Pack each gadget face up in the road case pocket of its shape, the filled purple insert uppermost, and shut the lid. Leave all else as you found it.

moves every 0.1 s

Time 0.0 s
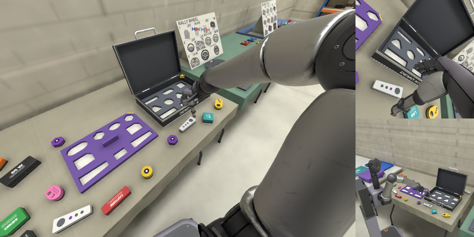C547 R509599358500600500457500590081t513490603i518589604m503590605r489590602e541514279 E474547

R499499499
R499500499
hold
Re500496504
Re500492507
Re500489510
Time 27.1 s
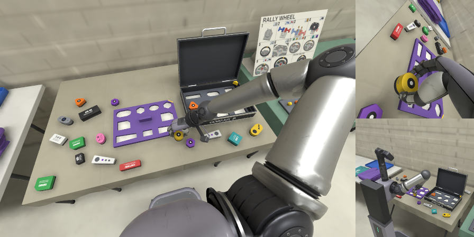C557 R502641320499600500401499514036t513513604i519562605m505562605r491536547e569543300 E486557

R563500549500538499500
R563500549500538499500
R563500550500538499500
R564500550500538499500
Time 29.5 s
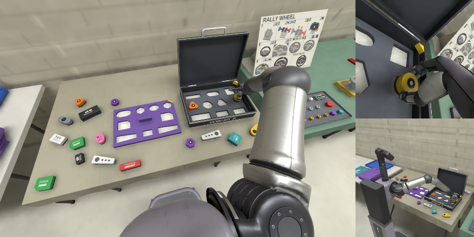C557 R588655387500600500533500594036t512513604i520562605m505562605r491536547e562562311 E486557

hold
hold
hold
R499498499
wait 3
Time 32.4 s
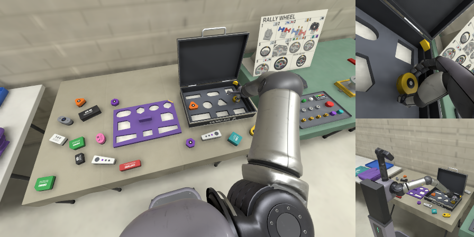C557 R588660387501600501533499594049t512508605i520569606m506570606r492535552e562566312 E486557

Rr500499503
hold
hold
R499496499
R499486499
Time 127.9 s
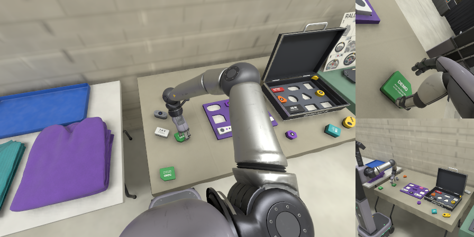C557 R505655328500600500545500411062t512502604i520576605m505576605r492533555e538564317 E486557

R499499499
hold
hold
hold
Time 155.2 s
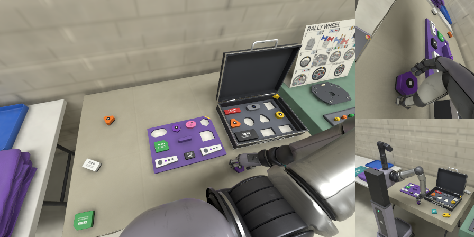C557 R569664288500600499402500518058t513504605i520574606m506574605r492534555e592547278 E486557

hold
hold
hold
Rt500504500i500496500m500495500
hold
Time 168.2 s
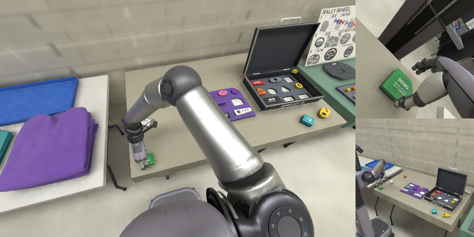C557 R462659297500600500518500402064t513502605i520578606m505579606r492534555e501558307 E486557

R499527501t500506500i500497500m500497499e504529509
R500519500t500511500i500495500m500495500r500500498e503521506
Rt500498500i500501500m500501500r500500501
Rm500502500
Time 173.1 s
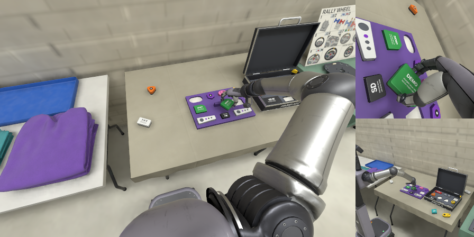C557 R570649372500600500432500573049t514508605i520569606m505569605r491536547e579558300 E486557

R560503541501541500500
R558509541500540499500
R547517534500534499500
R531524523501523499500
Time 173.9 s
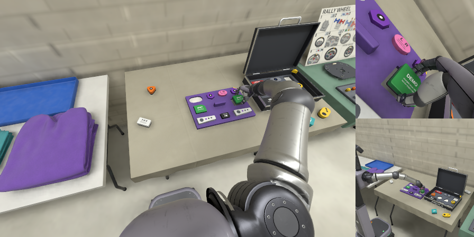C557 R591658386500600500474500597049t514508605i520569606m505569605r491536547e573575307 E486557

R498500499
hold
R499500499500500500500
R498503499
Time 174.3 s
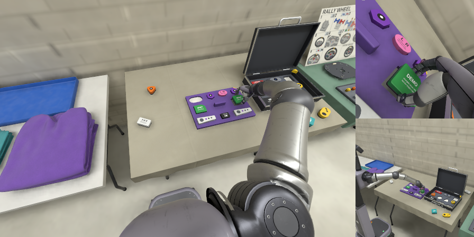C557 R591659386500600500474500597049t514508605i520569606m505569605r491536547e573575307 E486557

R498508499500500501500
R497511499
R498512499
hold
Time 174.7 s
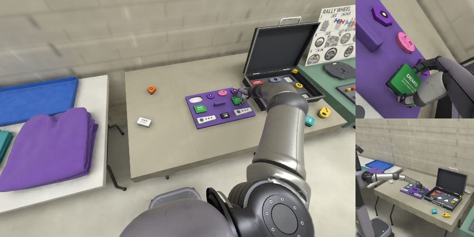C557 R590662386499600500474500597049t514508605i520569606m505569605r491536547e573579307 E486557

hold
R500500499
hold
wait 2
Rt501510499i499495499m500496499
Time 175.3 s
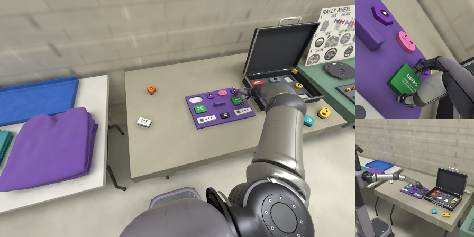C557 R591663386499600500474499597049t514508605i520569606m506569605r491536547e573580307 E486557

Rt499500500i500499500m500499500
Rt500498500i500502500m500502500
Rt500498500i500503500m500503500
Rt500497500i500504500m500505500
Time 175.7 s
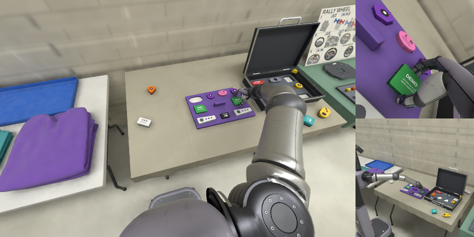C557 R591663386499600500474499597054t514505605i520572606m506571605r491536547e573580307 E486557

Rt500493500i500508500m500510500r500499502
Rt500486499i500512500m500519499r500499504
Rt499489499m499520499r500499504
Rm499516499r500499505
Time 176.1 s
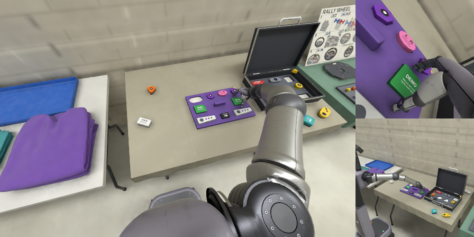C557 R591663386499600500474500597081t513493604i520584606m505591605r491535551e573580307 E486557

Ri500504499m500502500r500499504
R499499499m500495501r500499504
Rm500494501
hold
hold
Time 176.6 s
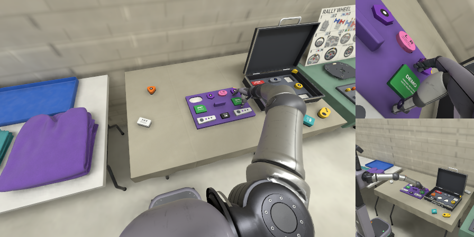C557 R591663386499600500474499597081t512492604i520587605m505589605r491534555e573580307 E486557

Rm500498500
hold
R499495499m500498500
R499488499
R496483499
R491483497499498500500
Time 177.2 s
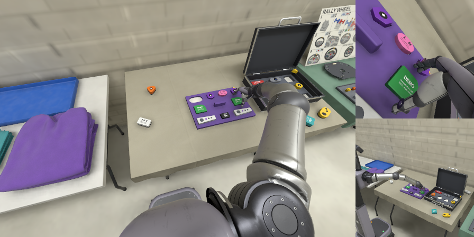C557 R590661386499600500474500597081t512492604i520587605m505586605r491534556e573577307 E486557

R476485493499495500500m500501500
R455487487500490500500
R436488482500487500500e499460496
R424491478500484500500e497464496
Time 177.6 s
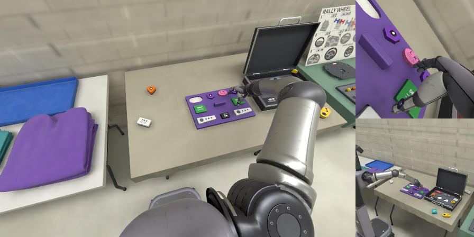C557 R579657383499600500466500594081t512492604i520587605m505587605r491534556e574567306 E486557

R420494477500483500500e493471498
R419497476500483500500
R418498477500483500500
R418499477500483500500
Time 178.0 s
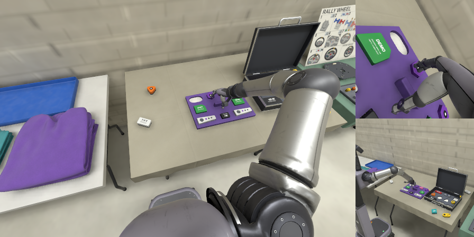C557 R553655376500600500449500586081t512492604i520587605m505587605r491534556e571558306 E486557

R418499477500483500500
R418499477500483500500
R418499476500483500500
R418499476500483501500
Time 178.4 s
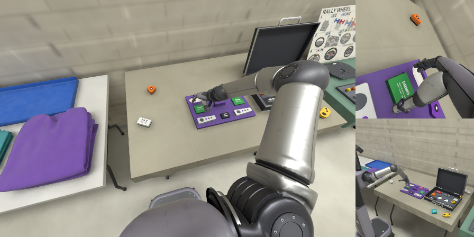C557 R526655369500600500434500575081t512492604i520587605m505587605r491534556e564556309 E486557

R419499477500483501500
R419499477500483501500
R419499477500483500500
R418499476500483500500
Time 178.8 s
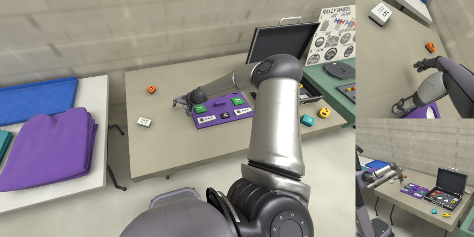C557 R500655362500600500421500561081t512492604i520587605m505587605r491534556e552555313 E486557

R418499476500483500500
R418499477500483500500
R419500477500483500500
R420500477500484501500
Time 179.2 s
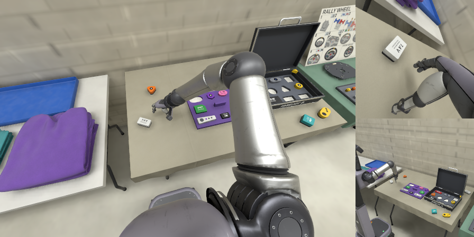C557 R474655355500600500410500545081t512492604i520587605m505587605r491534556e533556315 E486557

R429502479500486501500e443508494
R444505483500489501500e454511494
R463506488500492500500e469510495
Re485506497
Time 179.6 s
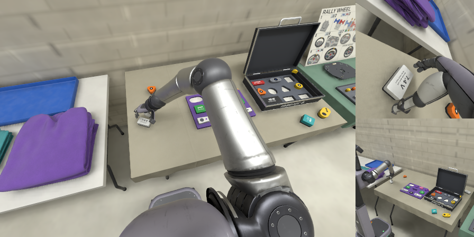C557 R455656350500600500405500533081t512492604i520587605m505587605r491534556e517559314 E486557

R492501497
hold
hold
hold
R501506500
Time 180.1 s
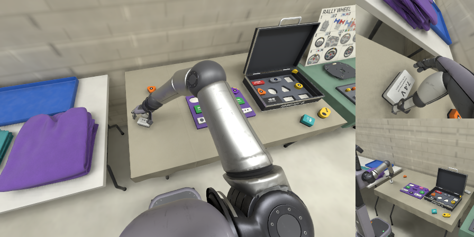C557 R452657349500600500405500530081t512492604i520587605m505587605r491534556e515560314 E486557

R501512500
R501517500
R501516500
R501512500
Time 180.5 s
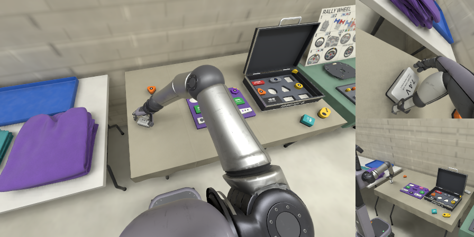C557 R452662349500600499405500530081t512492604i520587605m505587605r491534556e516564314 E486557

R500506500501500500500
R500502499
hold
hold
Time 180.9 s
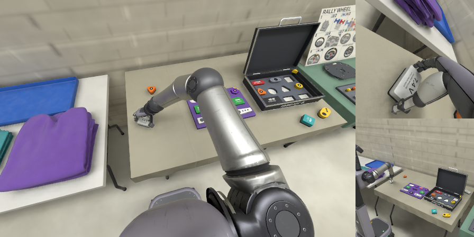C557 R452664349500600500405500530081t512492604i520587605m505587605r491534556e516565315 E486557

hold
Rt500508501i500493501m500495500
hold
Ri500494500m500495500
Rt500505500i500496500m500495500
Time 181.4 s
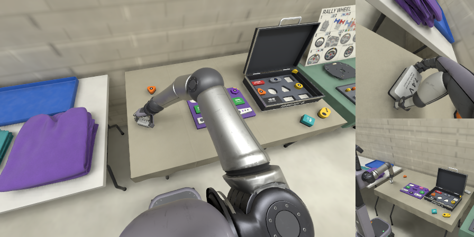C557 R452664349500600500405500530070t513499605i520580606m505583605r491534556e516565315 E486557

Rt500499500i500496500m500495500
Ri499500500m500495500
Rt500504500i500499500m500499500
Rt500513501i500497501m500498500r500500498
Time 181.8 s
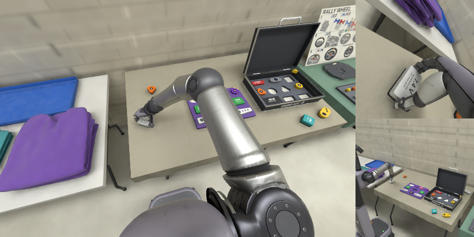C557 R452664349500600500405500530069t513498604i520579605m505579605r491534556e516565315 E486557

Rt501520500i500492501m500495500
Rt501520500i499490501m500492500r500500497
Rt501518500m500491500
Rr500500498
Rr500500498
Rr500500498
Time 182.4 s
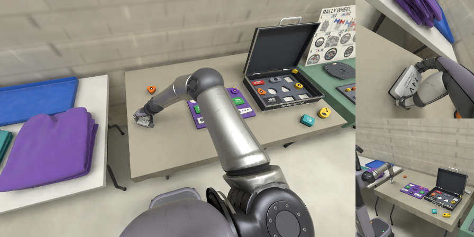C557 R452664349500600500405500530065t513502605i520579606m505579605r491534551e516565315 E486557

R500492499
R500480500r500501498
R504463498500499500500
R512448495500498500500
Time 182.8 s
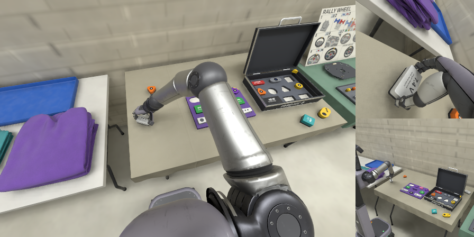C557 R453657349500600500404500529065t513502605i520579606m505579605r491535549e517561314 E486557

R529446489500496500500r500501498
R548455483500493500500
R564471477500491500500
R573485474500489500500
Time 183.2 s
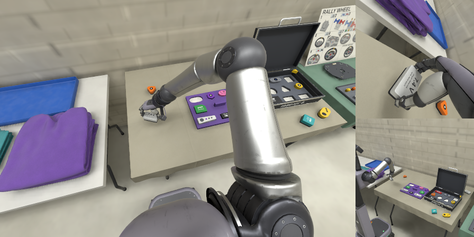C557 R468643344500600501403500522065t513502605i520579606m505579605r491535548e530546312 E486557

R577493472499488500500
R577497471499488500500
R578499471499488500500e563493481
R578500471500488500500
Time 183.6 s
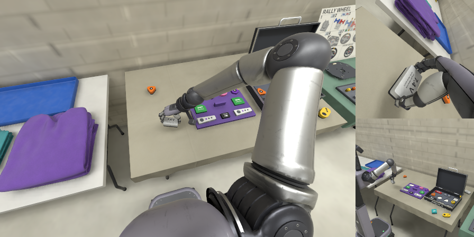C557 R494642335499600501400499509065t513502605i520579606m505579605r491535547e553543307 E486557

R578500471500488500500
R577500471500488499500
R577500471499488499500
R577500472499488499500
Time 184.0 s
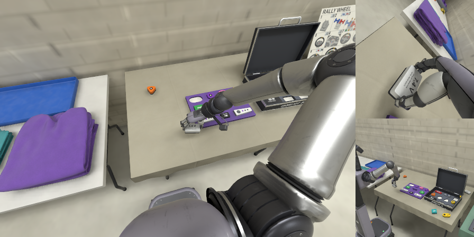C557 R519642327499600501400499496065t513502605i520579606m505579605r491535547e571541297 E486557

R577500472499488499500e536496464
R576500472499488499500e530496465
R568500475500489499500e523496470
R555500480500492499500
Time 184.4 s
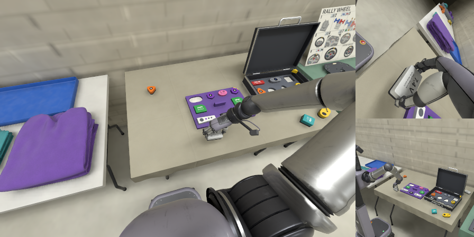C557 R542642318499600501401499484065t513502605i520579606m505579605r491535547e582539286 E486557

R538500486499494499500
R521500492
hold
hold
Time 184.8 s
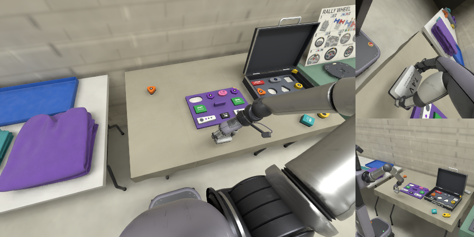C557 R550642316499600500402499480065t513502605i520579606m505579605r491535547e585539282 E486557

hold
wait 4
R499500501
hold
hold
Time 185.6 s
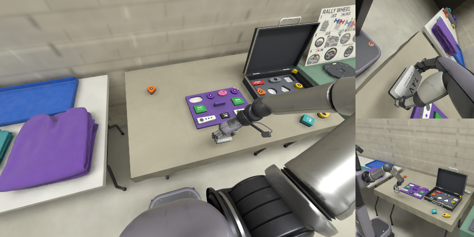C557 R550643316500600500402500480065t513502605i520579606m505579605r491535547e585539282 E486557

hold
Rt499518500r500501499
hold
hold
B501496500
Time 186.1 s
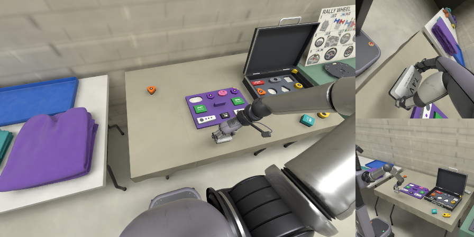C557 R550643316500600500402500480065t511502605i520579606m505579605r491536547e585539282 E486557

B503490500
Rt502518500 B506482500
B508475500
B510468500
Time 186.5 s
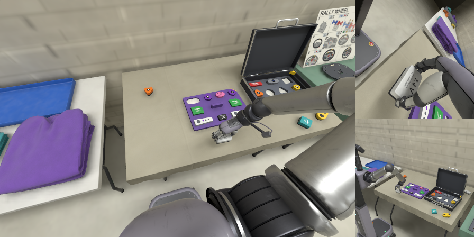C557 R550643316500600500402500480065t512502605i520579606m505579605r491536547e587539284 E486557

B512461499
B514455499
B516450500
B517446500
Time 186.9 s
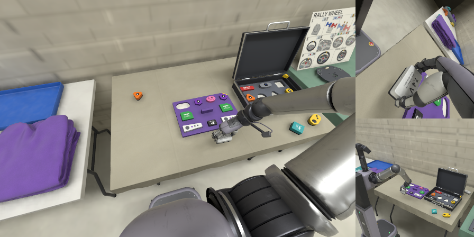C557 R550643316500600500402500480065t512502605i520579606m505579605r491536547e585539283 E486557

B519441499
B520437499
B521434500
B521432500
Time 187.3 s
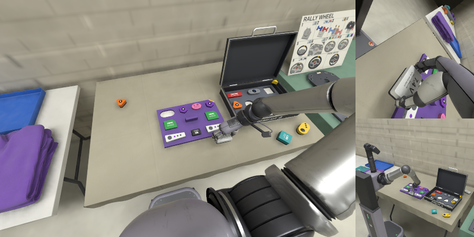C557 R550643316500600500402500480065t512502605i520579606m505579605r491536547e588539284 E486557

B521431499
B521431499
B521432499
B521433500
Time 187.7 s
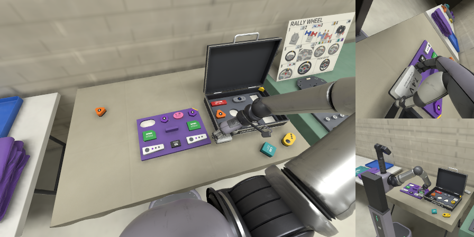C557 R550643316500600500402500480065t512502605i520579606m505579605r491536547e588539284 E486557

B521434500
B520437499
B519441499
B517445500
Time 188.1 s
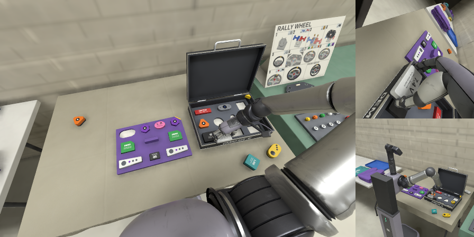C557 R549643316499600500402499480065t512502605i520579606m505579605r491536547e584539282 E486557

B516450500
B514455499
B512461499
B510468500
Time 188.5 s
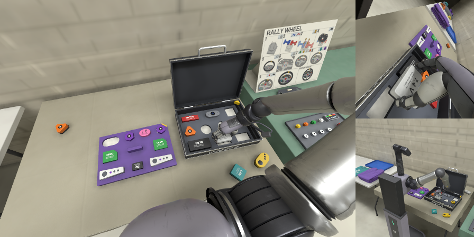C557 R549643316499600500402499480065t512502605i520579606m505579605r491536547e584539282 E486557

B508475500
B506482500
B503490500
hold
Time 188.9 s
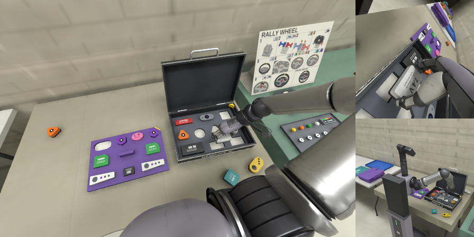C557 R549643316499600500402499480065t512502605i520579606m505579605r491536547e584539282 E486557

hold
hold
hold
hold
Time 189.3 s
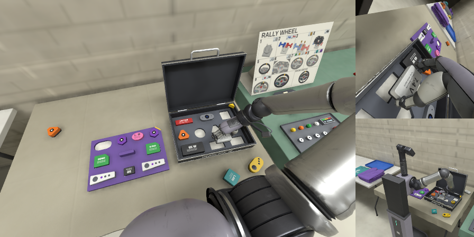C557 R550643316500600500402500480065t512502605i520579606m505579605r491536547e585539282 E486557

hold
hold
R497509498
R495520497
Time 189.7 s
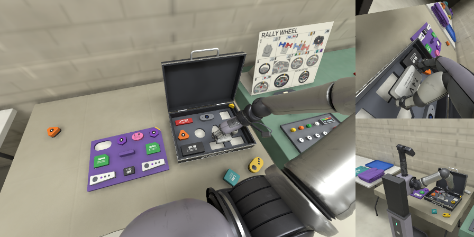C557 R550643316500600500402500480065t512502605i520579606m505579605r491536547e585540282 E486557

R494533497
R494538497
R495534497
R497525498
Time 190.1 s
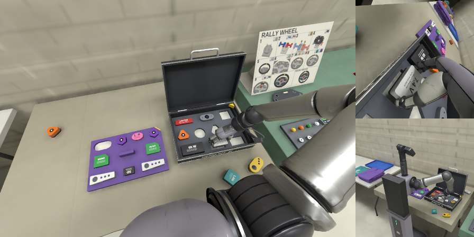C557 R548655315500600500402499480065t512502605i520579606m505579605r491536547e587548287 E486557

R498517499
R499513499
R500509500500501499500t502518500
R500504500
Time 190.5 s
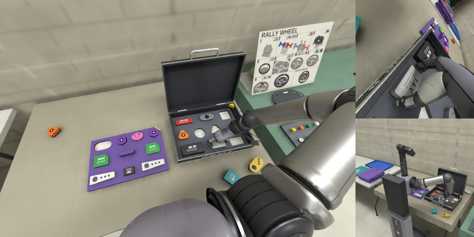C557 R548660315500600500402500480065t513501605i520579606m505579605r491536547e588553289 E486557

hold
R499499499
hold
hold
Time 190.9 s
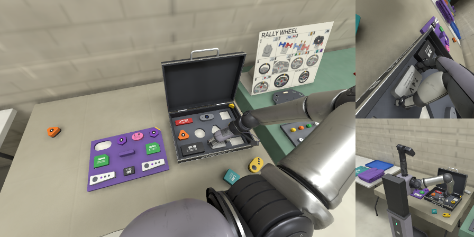C557 R548660315500600500402500481065t513501605i520579606m505579605r491536547e588553289 E486557

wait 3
R498499499
hold
hold
R499499499
hold
hold
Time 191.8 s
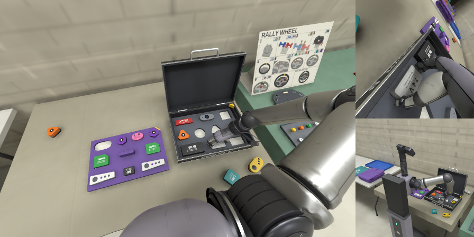C557 R548660315500600500402500480065t513501605i520579606m505579605r491536547e587553289 E486557

Rt501509500i500495500m500496500
Rt501500500i500499500m500499500
Rt500498500i500502500m500502500
Rt500498500i500503500m500503500
Rt500497500m500504500
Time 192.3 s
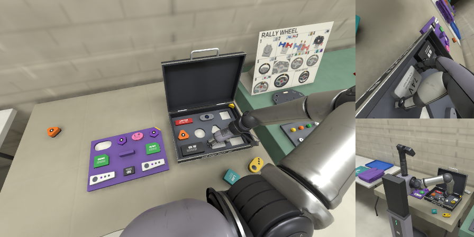C557 R548660315500600500402500481070t513499605i520582605m505582605r491536547e587553289 E486557

Rt500495500i500504500m500505500r500499502
Rt500495500i500504500r500499504
Rr500499504
Rr500499505
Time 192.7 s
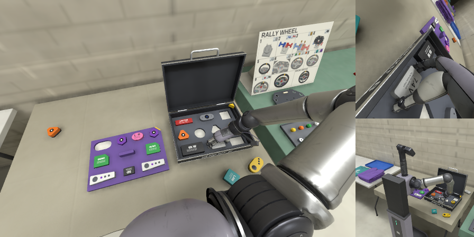C557 R548660315500600500402500481080t512493604i520586605m505586605r491535550e587553289 E486557

Rr500499504
Rr500499504
Rt500499500
hold
Rr500500501
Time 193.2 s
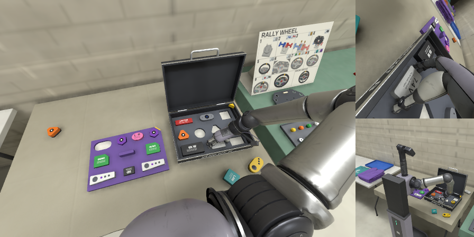C557 R548660315500600500402500481081t512492604i520586605m505586605r491534555e587553289 E486557

R500493499
R500482499
R501468494500497500500
R503456484500491500500
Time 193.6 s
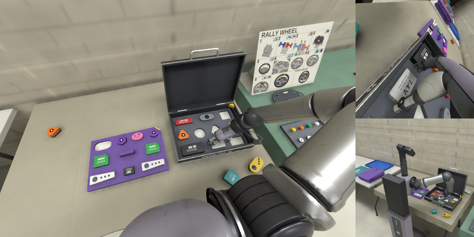C557 R548654314500600500402500479081t512492604i520586605m505586605r491534555e587549287 E486557

R507458467500482500500
R513471448500473500500e492465477
R517486434500465500500
R519495427499461500500
